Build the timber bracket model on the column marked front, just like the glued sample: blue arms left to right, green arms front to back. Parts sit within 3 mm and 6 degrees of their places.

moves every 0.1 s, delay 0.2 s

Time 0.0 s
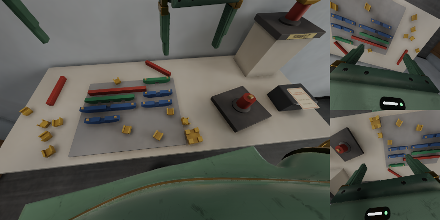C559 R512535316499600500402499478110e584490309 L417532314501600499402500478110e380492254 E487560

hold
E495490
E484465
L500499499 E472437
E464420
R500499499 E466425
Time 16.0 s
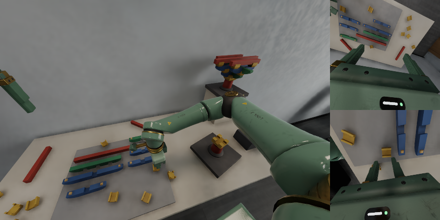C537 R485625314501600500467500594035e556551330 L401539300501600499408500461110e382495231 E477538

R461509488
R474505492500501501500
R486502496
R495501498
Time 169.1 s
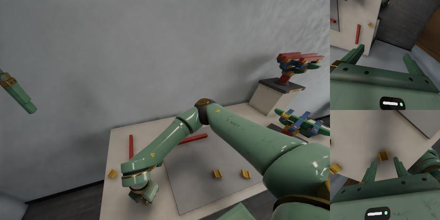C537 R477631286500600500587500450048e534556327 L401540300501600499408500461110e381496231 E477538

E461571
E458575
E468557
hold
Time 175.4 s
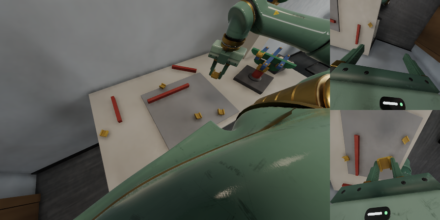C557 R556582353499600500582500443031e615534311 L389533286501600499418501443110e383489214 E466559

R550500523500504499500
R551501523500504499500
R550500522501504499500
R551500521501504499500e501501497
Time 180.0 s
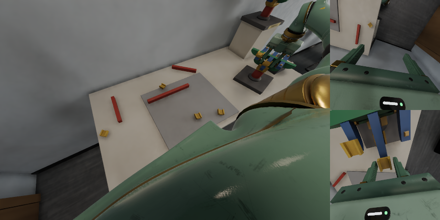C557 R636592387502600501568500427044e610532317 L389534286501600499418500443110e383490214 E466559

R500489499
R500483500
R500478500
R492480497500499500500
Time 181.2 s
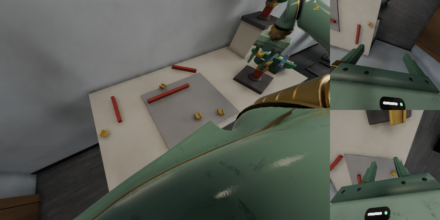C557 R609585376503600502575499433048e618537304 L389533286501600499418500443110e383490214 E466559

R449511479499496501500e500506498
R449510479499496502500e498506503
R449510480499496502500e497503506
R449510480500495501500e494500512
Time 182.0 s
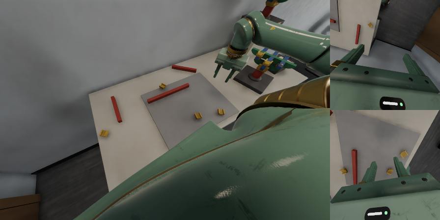C557 R565594359502600502582500443048e617539306 L389533286501600499418500443110e383490214 E466559

R450510480500496501500
R450510480500496501500
R450510479499496501500
R450510480499495501500
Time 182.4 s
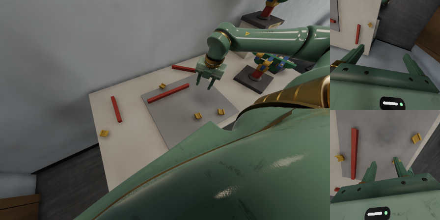C557 R542599350501600502586500448048e609533319 L389533286501600499418500443110e383490214 E466559

R450510480499495501500
R450510480500496501500
R450510480500496501500e446494529
R450510480499496501500
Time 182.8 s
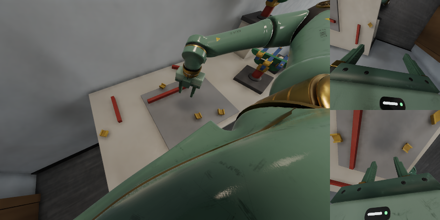C557 R520603341501600501589499454048e592528334 L389533286501600499418500443110e383490214 E466559

R449510481499496501500
R449511481500496500500
R450511480500496500500
R450510480500495501500
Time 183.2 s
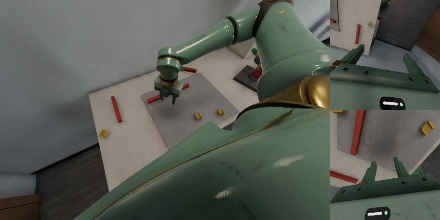C557 R498608333501600501592499460048e568527346 L389533286501600499418500443110e383490214 E466559

R449510480500495501500
R449510480500496501500
R449511480500496501500e445510491
R449511481500496501500e447510487
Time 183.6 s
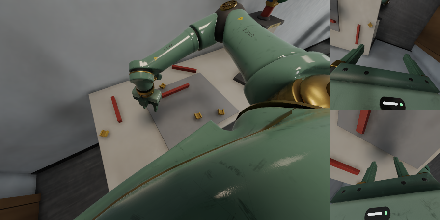C557 R476613324501600501594499466048e543532348 L389533286501600499418500443110e383490214 E466559

R448510480500496501500e449511483
R449510480500496501500e452511480
R449511480500496501500
R449511480500495501500
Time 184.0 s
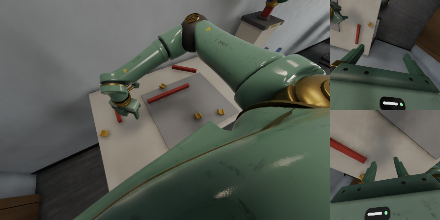C557 R454617315501600501596499472048e519536343 L389533286501600499418500443110e383490214 E466559

R449510480500495501500
R450510480500496501500
R452509481500496501500
R461508485500497501500
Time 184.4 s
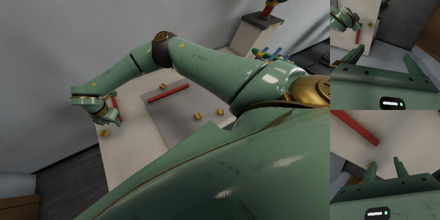C557 R432622306501600500598499478048e499541330 L389533286501600499418500443110e383490214 E466559

R473505489
R485503494500499502500
hold
R499500500
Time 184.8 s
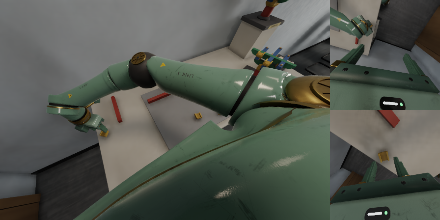C557 R417624300501600500598499482048e486546315 L389533286501600499418500443110e383490214 E466559

hold
hold
hold
R500508500
R501517500
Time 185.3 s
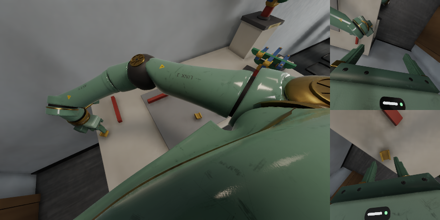C557 R416625300500600500598500482048e485547314 L389533286501600499418501443110e383490214 E466559

R501524499
R500527499501500500500
R500522499
R501513499
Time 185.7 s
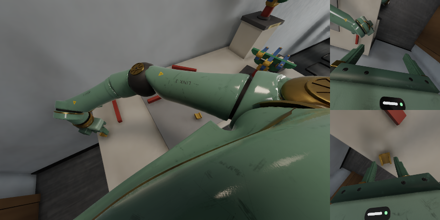C557 R417633300500600500598500482048e484551311 L389533286501600499418500443110e383490214 E466559

R501506500
hold
hold
R500499500500500500460
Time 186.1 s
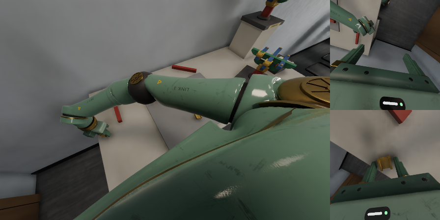C557 R417638300500600500598500482048e484555308 L389533286501600499418500443110e383490214 E466559

R500499500500500500460
R500499499500500500460
R500499499500500500490
R500498500500500500490
R500493500500500500490
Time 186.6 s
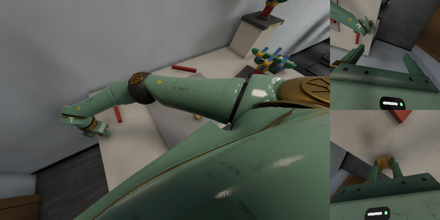C557 R417638300500600500598500482031e484555307 L389533286501600499418500443110e383490214 E466559

R501485500
R501474500
R501468499
R501473499
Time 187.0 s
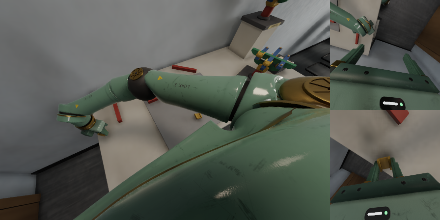C557 R417634300500600500598500482031e484553309 L389533286501600499418501443110e383490214 E466559

R500482500
R500491500
hold
hold
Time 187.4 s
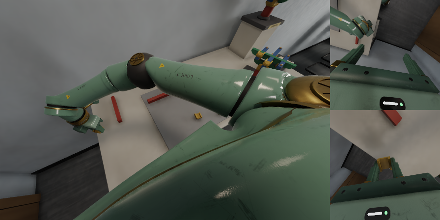C557 R417623300500600500598500482031e485546314 L389533286501600499418501443110e383490214 E466559

hold
B498496500
B494488500
B490480500
B486472501
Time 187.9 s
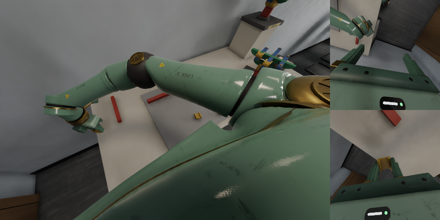C557 R417624300500600500598500482031e485545314 L389534286501600499418501443110e383490214 E466559

B482465501
B480460500
B478456500
B477453501
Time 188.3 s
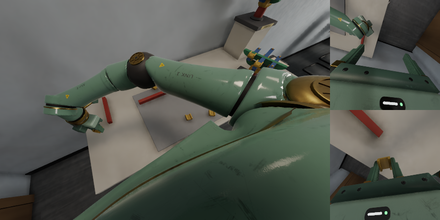C557 R417623300500600500598500482031e483545313 L389533286501600499418501443110e381490214 E466559

B476453501
B477454501
B478456501
B480460500
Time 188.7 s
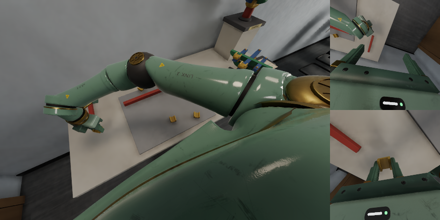C557 R417623300500600500598500482031e482545313 L389533286501600499418500443110e380490214 E466559

B483466500
B486473500
B490481500
B495489500
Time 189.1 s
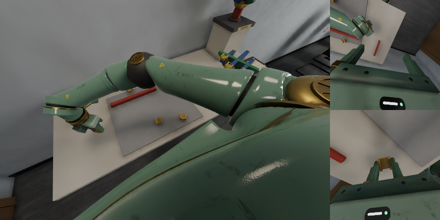C557 R416623300500600500598500482031e482545313 L389533285501600499418500443110e381490214 E466559

hold
hold
hold
hold
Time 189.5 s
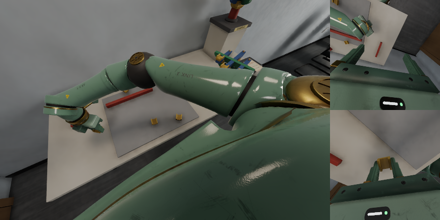C557 R417623300500600500598500482031e485545314 L389533286501600499418500443110e383490214 E466559

hold
hold
hold
hold
